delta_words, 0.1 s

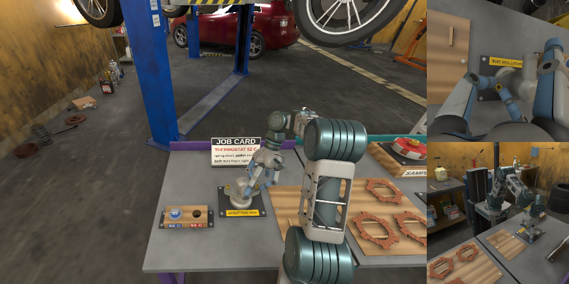R 175 594 491, -24 91 -33, -80 0 59, 12, tips 0 -15 156, 117 0 144, 0 16 155, -117 0 144. Base. Camera 1557, 0 61 79, 100 0 0

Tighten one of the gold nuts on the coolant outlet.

R left 1 ccw 7 close 12t500507496i502500499m500488494r498500499 B500500500
